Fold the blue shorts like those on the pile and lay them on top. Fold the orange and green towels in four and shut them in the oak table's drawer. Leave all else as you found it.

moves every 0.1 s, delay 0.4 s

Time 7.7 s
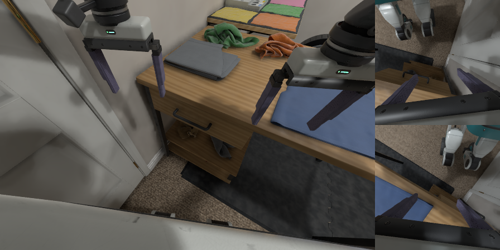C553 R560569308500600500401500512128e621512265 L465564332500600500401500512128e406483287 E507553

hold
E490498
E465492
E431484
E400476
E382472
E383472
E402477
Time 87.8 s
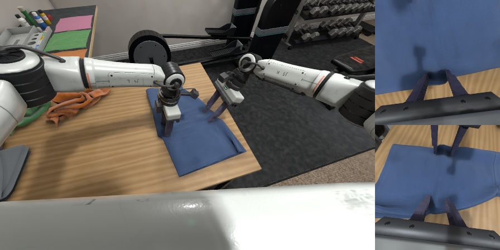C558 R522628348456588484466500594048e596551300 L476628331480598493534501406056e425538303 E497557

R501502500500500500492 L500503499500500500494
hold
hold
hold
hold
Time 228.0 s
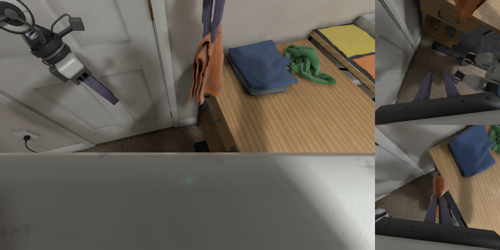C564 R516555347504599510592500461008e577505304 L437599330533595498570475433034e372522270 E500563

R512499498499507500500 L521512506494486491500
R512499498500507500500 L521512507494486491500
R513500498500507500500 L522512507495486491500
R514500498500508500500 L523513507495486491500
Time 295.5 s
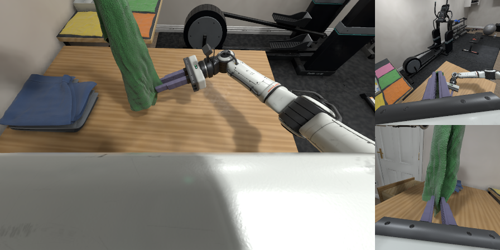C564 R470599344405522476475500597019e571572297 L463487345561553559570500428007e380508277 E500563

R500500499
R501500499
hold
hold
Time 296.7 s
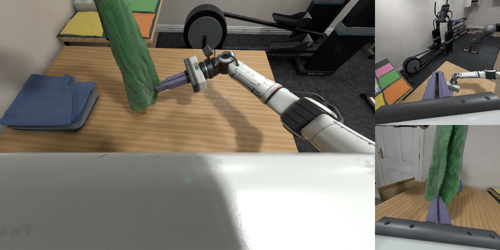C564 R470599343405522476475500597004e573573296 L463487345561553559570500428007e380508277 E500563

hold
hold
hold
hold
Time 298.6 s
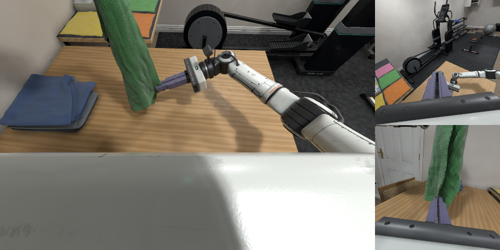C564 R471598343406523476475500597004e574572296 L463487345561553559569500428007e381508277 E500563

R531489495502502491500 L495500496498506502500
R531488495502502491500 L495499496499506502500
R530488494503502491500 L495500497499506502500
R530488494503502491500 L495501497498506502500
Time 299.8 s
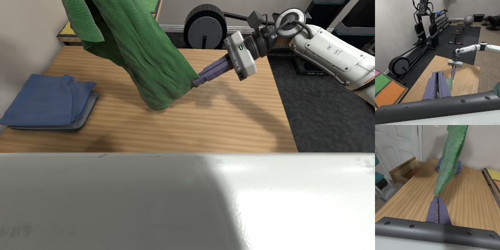C564 R508584337420560491486496599004e613550286 L457488341568562538549501413007e383507280 E500563

R528483494501502493500 L496512495499505503500
R528483493501502492500 L496514495498505503500
R527483493501502491500 L496515494498505503500
R527483493502503491500 L496515494499506503500
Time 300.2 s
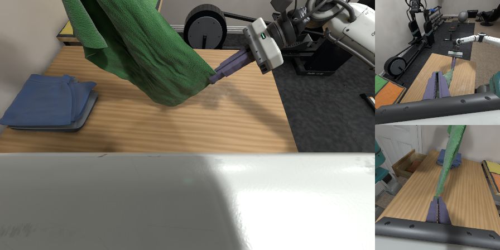C564 R521577334427569495490496599004e620543281 L455491339568565533543501410007e383508280 E500563

R527483493502503490500 L496516494499507503500
R524484494501503490500 L497517494498507504500
R518488495501502492500 L497516495498505507500
R512491496501502494500 L498513496498503510500
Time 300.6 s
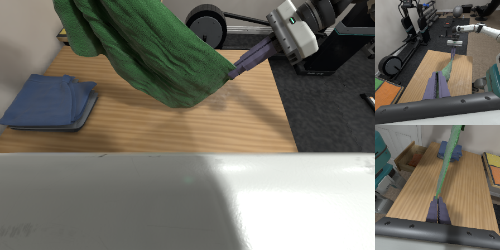C564 R533569331436577499493495600004e624537277 L453497337568569526536500407007e382511280 E500563

R509493496500501496500 L499510496498501512500
R508494497500501497500 L498510497498501513500e509487505
R507494498500501497500 L498510497498501513500e507484501
R506494498500501497500 L498509498498501513500e507482499
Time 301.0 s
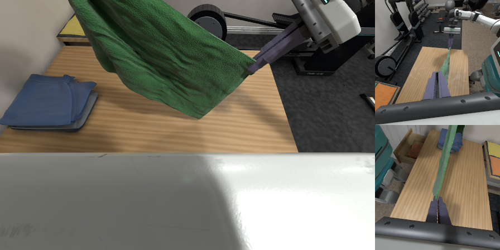C564 R541564329446584503496493600004e626533275 L452504335565573520528501404007e382512281 E500563

R506495497500501497500 L499508498499501513500e508482499
R506496498500501498500e502494497 L499507498499501513500e509483500
R506495498500501498500 L499507498498501513500e510481499
R506496498500501497500 L499506498498501513500e511481499
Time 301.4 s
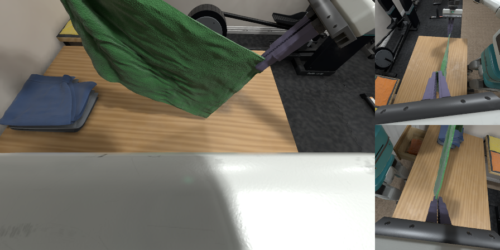C564 R545561328451587505497493600004e626531274 L451509333551585516526503404007e385507282 E500563

R506496498500501497500 L499506498498501513500e512482499
R505496498500501497500 L500506498498501513500e513482499
R505496499501501497500 L500506498498500513500e513482499
R505497499501501497500 L499505498498500513500e514482498
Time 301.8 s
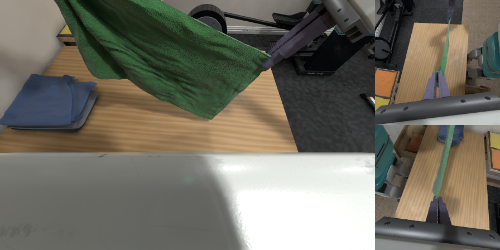C564 R547558327454588505498493600004e627528273 L451512332534593513524505403007e389499282 E500563

R505497498500501498500 L499505498499501513500e515482498
R504497498500501498500 L500506498499501513500e516483498
R505497498500501497500 L500506498498501513500e517483498
R504497498500501497500 L499505498498501513500e518483498
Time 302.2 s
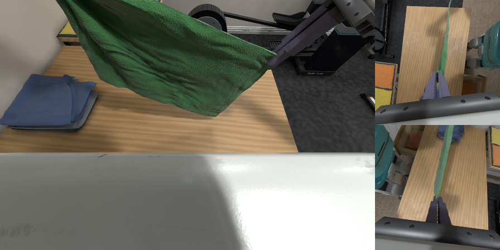C564 R550557326458591507499492600004e627527273 L451515331513599510522507403007e396489282 E500563

R504497499500501497500 L499505498498501513500e518484497
R504497499500501497500 L499506497498501513500e519484497
R504497498500501497500 L499507498498501513500e520485497
R504497498500501497500 L499507498498501513500e520487497
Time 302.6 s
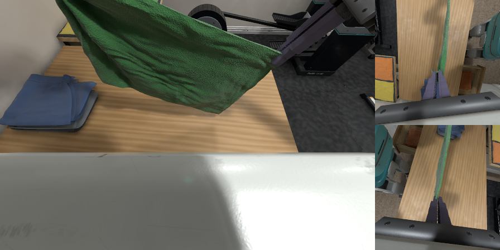C564 R552555325462592507500492600003e626526273 L451518330495600507520508402007e404481281 E500563

R504496498500501497500 L499508497498501513500e521487497
R504496498500501497500 L499508497498501513500e522487496
R504496498500500497500 L498509497499502513500e522488496
R504496497500500497500 L498510497499502513500e522490497
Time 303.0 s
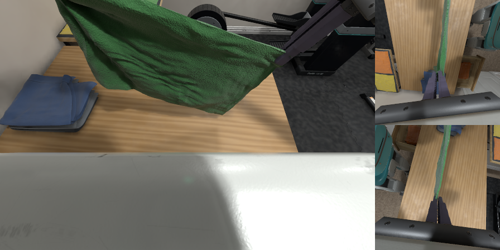C564 R553554325465593508501492600003e626525274 L451520330478597505517509402007e410476280 E500563

R504495497500501497500 L497510497498501513500e521494500
R504495497501501497500 L497511497498501512500
R505495497500501496500 L498516496499503506500
R506494497500501495500 L498521495499506500500
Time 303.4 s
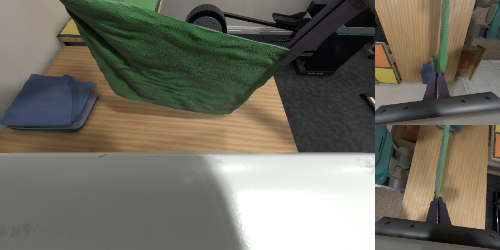C564 R554552324469595508502492600003e626523274 L450524328460592503514509401005e419471279 E500563

R505493496500501495500 L497527493500507496500
R504493495500501495500 L497531493500507494500
R504495496500501495500 L498529493500507494500
R504496497500500496500 L498524494500505495500
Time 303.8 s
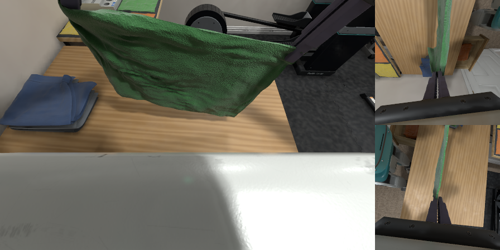C564 R556550322473596509503491600003e625522275 L449529327447585502510509401005e425470280 E500563

R504497498499500497500 L497517496500504496500e486504497
R503497498e499495500 L497511497
R503499499500501498500e500493498 L498506498500502499500
Re501497498 L498503499500501500500
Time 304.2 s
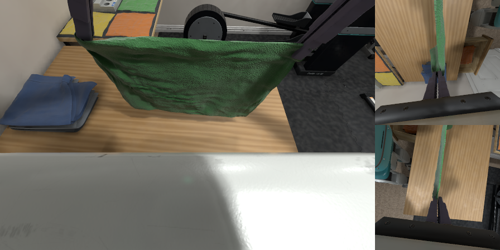C564 R558547321480598509503491600003e624519277 L449542324454589508500509400005e415473280 E500563

hold
hold
hold
hold
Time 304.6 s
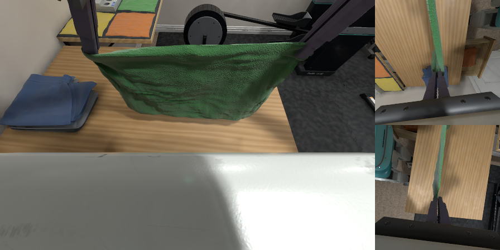C564 R558546320482598509503492600003e623518277 L449546323458590509497509400005e413473279 E500563

hold
hold
L498500500
hold
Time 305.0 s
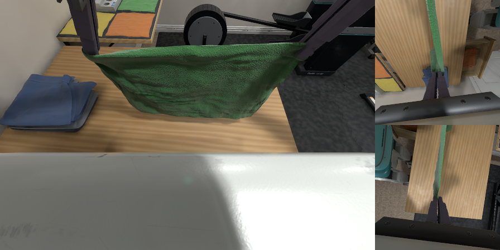C564 R558546320482598509503491600003e623518277 L449546323458590509497509400005e413473279 E500563

hold
hold
hold
hold
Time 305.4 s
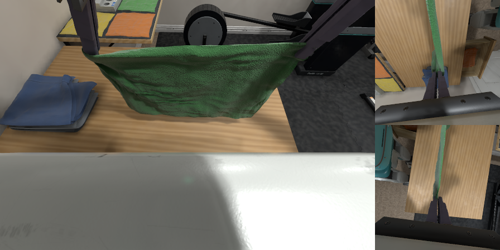C564 R558546320482598509503491600003e623518277 L449546323458590509497509400005e413473279 E500563

hold
hold
hold
hold
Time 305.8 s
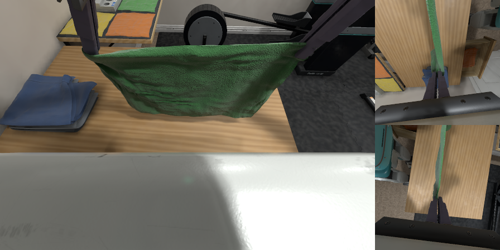C564 R558546320482598509503491600003e623518277 L449546323458590509497509400005e413473279 E500563

hold
hold
hold
hold
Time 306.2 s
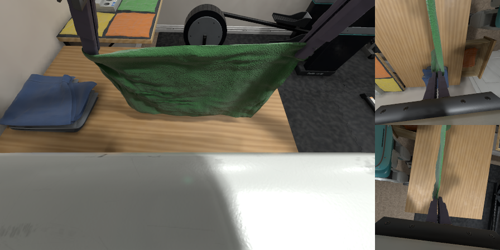C564 R558546320482598509503491600003e623518277 L449546323458590509497509400005e413473279 E500563

hold
hold
hold
hold
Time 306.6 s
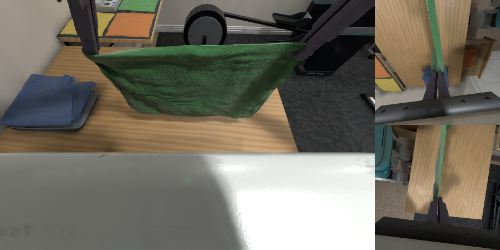C564 R558546320482598509503491600003e623518277 L449546323458590509497509400005e413473279 E500563

hold
hold
hold
L498501499500499499500
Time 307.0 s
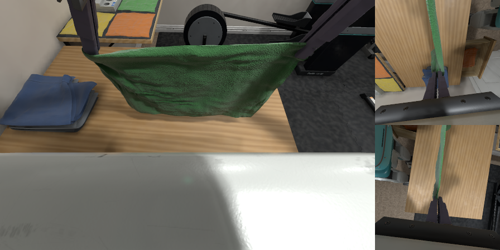C564 R558546320482598509503491600003e623518277 L449546323458590509497509400005e413473279 E500563

L497501499500496497500
R502500499 L497501499500494495500
L497501499501492493500
R502501499 L497502498501491492500
R502501498 L497502498501490491500
L498502498501490490500
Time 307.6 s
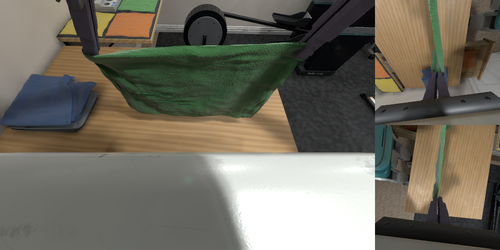C564 R558546320482598509503491600003e623518277 L449546323461592508500509400005e412474278 E500563

R501500499 L498501498501489490500
R501501499 L499501498501489490500
R501501499 L499501498501489490500
R501501499 L499501499501489489500
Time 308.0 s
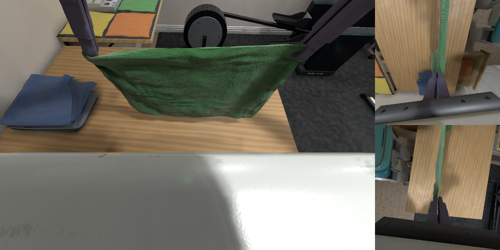C564 R558547319483598509503491600003e624518276 L448547322472596505515509402005e405476277 E500563

R501501498 L499501499500490489500
L500501499501490490500e484507489
R500501499 L501501498501489490500
L502500499501489489500
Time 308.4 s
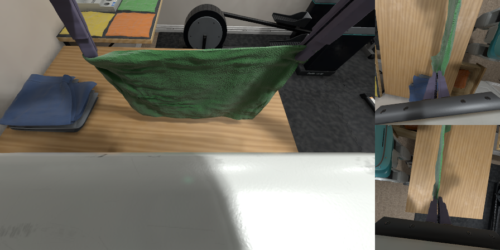C564 R558547319483598509503491600003e624518276 L448547321488599503534507406005e395480272 E500563

R500500499 L501500499501489489500
R500501499 L501500499501489490500
R500501498 L502500499501489490500
L503500499501489490500
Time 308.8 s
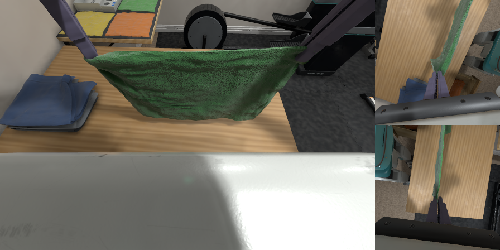C564 R558547318483598509503491600003e624518276 L448548321502600503547502412005e390482269 E500563

R500501499 L502500500500489491500
L501500500500487495500
R500501499 L500500500499486498500e494506497
L500500499499485499500
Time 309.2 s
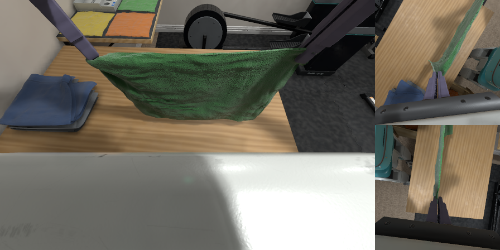C564 R558548318483598509503491600003e624518276 L449548320516598507561495421005e383487265 E500563

R499501499 L500501499499485500500
R499501498 L500501499499485500500
L500501499499485500500e500500500
R500501499 L500501499499485500500e499503502
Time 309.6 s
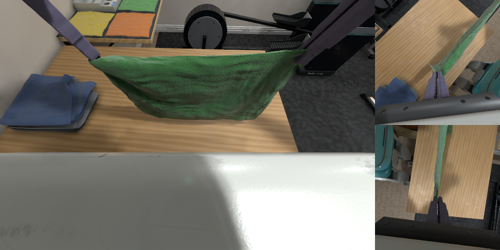C564 R558548317483598509503491600003e625518275 L449548320523597511574489434005e379491262 E500563

R500501499 L499501499498485500500
R501501499 L499501499498485500500
R501501499 L500501499499486500500
R500501499 L501501499499486500500
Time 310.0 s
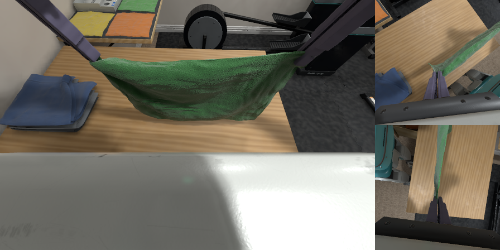C564 R558548317483598509503491600003e625518275 L449548320521597514587488453005e379491261 E500563

R500501499 L501501499499485500500
R500501499 L501501499499485500500e502498502
R500501499 L501501499499486500500
R500501499 L500501499499487500500e501501503
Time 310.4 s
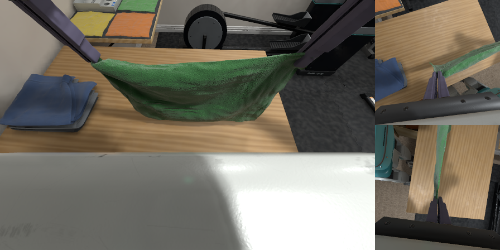C564 R558549316483598509503491600003e625519275 L449549319518597516596487473005e379490261 E500563

L500501499499489500500
R500501500 L501501499499493500500
L501500499499495500500
hold
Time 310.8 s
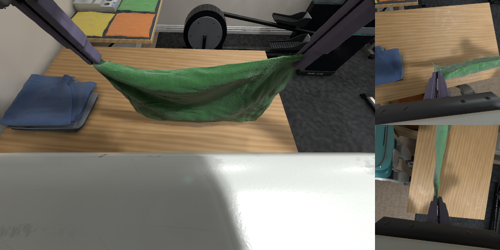C564 R558550316483598509503491600003e625519274 L450550319514597518599487495005e380489261 E500563

L500500500
hold
hold
hold
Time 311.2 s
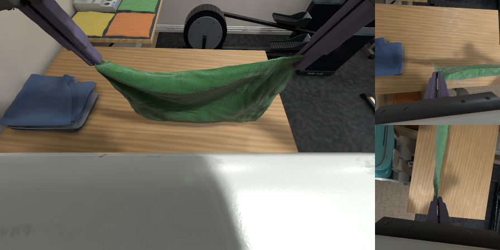C564 R558550316483598509503491600003e625519274 L450550318511598519599487509005e381488262 E500563

hold
R500504501 L500505501
R501510502 L499510503
R501515506501500500500 L499515506499500500500
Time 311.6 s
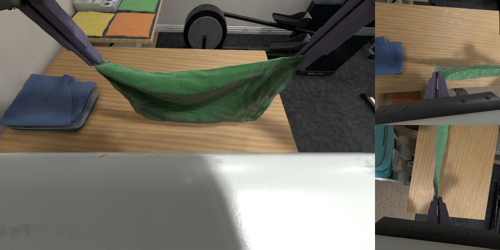C564 R558550316483598509503491600003e625519274 L450550318511598519599487509005e381488262 E500563

R501518510502500500500 L500518510
R501520515502500500500 L500519515
R501518519502500500500 L500518520501500500500
R501515523503500500500 L500516524502500500500e506501511
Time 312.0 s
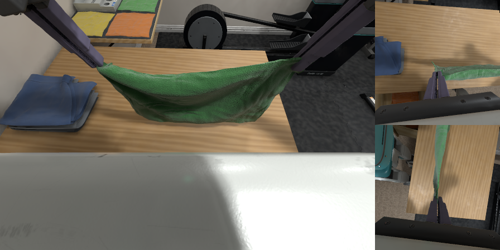C564 R558552316483598509503491600003e626520274 L450552319512598518599487509005e381489263 E500563

R501514526503500500500 L500514526503500500500e507500511
R501513526503500500500 L500513526503500500500
R501513526503500500500 L501512525503499500500
R501514525503500500500 L500513525503499500500
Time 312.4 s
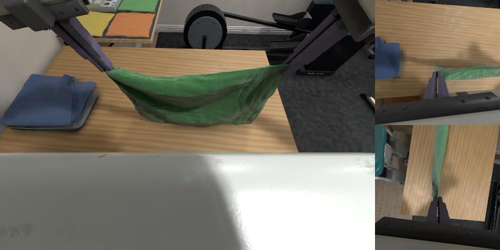C564 R559561324483598512503489599003e626524275 L450561326512598518599487508005e383491269 E500563

R502515525503500500500 L500515525503500500500
R502515524504500500500 L500516524503500500500
R501515524 L501516524503500500500
R501516523503500500500 L501516524503500501500
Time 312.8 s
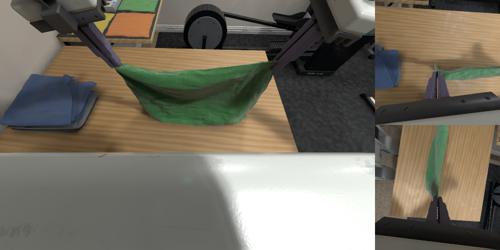C564 R559566333483597515503485599003e624526277 L450566336511597521599487508005e386492273 E500563

R501517524503500500500e496503506 L500517523503500501500
R501517524504501500500 L500517523504500500500
R501516523504501500500 L500517523504500500500
R500517522503500500500 L501517523503500500500
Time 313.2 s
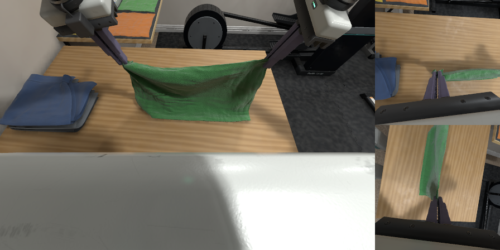C564 R560573344483597519503482598003e622529281 L450573347511596525599486508005e389495279 E500563

R501518523503500500500 L501517523503500500500e506515513
R501518523503500500500 L501517523503500500500e506516513
R501517523504500500500 L500518522503500500500
R501518522504500500500 L500518522504500500500
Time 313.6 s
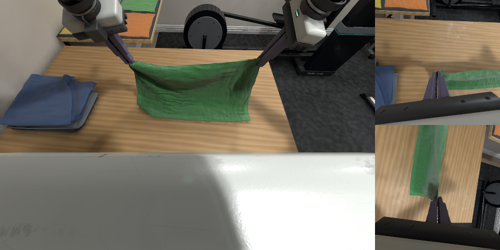C564 R560581356483596523503477597003e619531284 L450581358510595530599487507005e393499287 E500563

R501519522504500500500 L500518522504500501500
R501519521504500500500 L500518522504500501500
R501519521 L501519522503500500500
R501519521503500500500 L500519521503500500500
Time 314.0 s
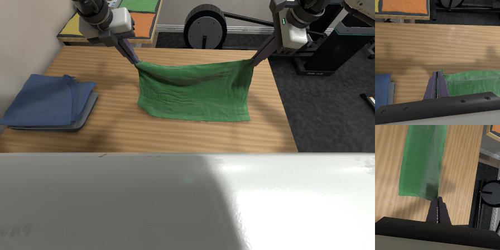C564 R560589366483595527503473596003e615535287 L451589368510594533599487506005e397506292 E500563

R501519522504500499500 L500519521504500500500
R501519522504500499500 L500519521504500500500
R501519521504501500500 L500519521504499501500
R501519521504501500500 L501519522504499501500
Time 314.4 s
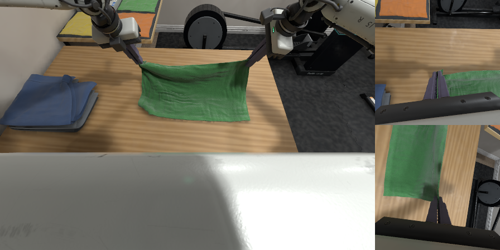C564 R560598375483594531503469595003e611539291 L451597378510592537599487506005e401511297 E500563

R501519521504500500500 L501519521504500500500
R501519521504500500500 L500519521504500500500
R501519520504500500500 L500519521504500501500
R501517518504500500500 L501516518504500501500
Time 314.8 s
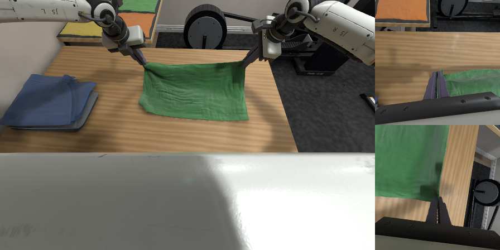C564 R561606384484592536503464593003e606543294 L451606387509590542599488506005e406518301 E500563

R501513515504500500500 L501513514503500500500
R500510510 L500510511502500500500
R500506507 L500507507502500500500
R500503504501500500500 L500503504
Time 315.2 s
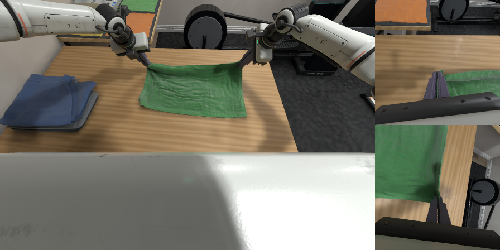C564 R561615393484590540503459591003e600547297 L451614396508588547599488505005e412526305 E500563

hold
hold
hold
hold
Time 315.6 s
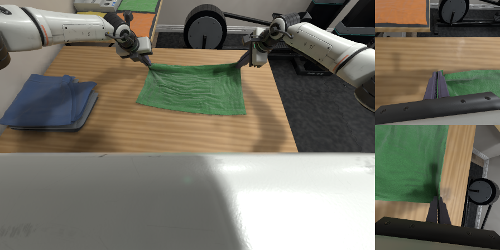C564 R561618397483589543503457590003e598548298 L451618400508587549599488504005e414529305 E500563

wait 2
L497501501500500501500
R500501501 L494503502499499502500
R501503501 L491505502499498502500
R501504501 L490506502499498503500
R501505502 L488507501499499504500
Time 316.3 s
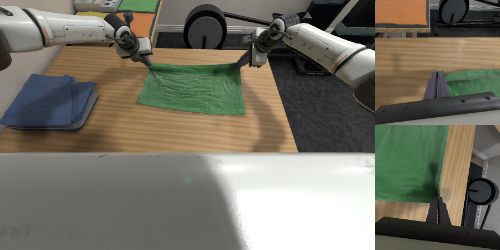C564 R561619397483589543503456590003e598548298 L451618400508586550599488504005e415530306 E500563

R501505502 L488508501499499503500
R502506502 L488510499
R504506503 L489510498
R505505503 L490509498
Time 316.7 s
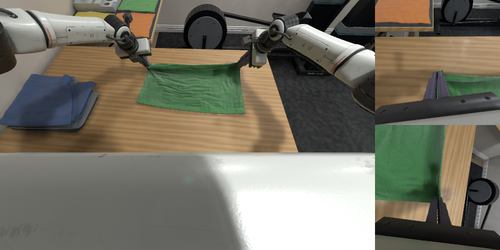C564 R562620398483589543502456590003e597549298 L448620401505587548599491507005e416531306 E500563

R505504502 L492507498
L496504499
hold
hold
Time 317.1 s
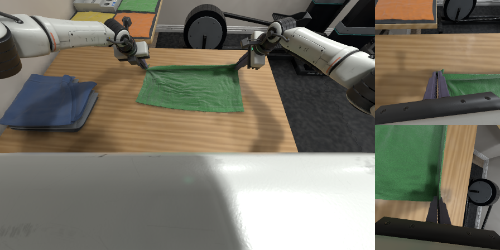C564 R561622399483588543502457590003e595550299 L444624401503588548599493507005e415533306 E500563

hold
hold
hold
hold
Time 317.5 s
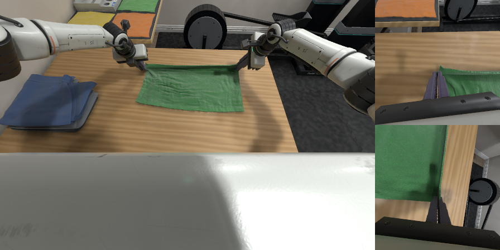C564 R562623399483589543503456590003e595551299 L442625400502588548600493507005e415534306 E500563

hold
L500501500500499501504
hold
L500500500500500500509
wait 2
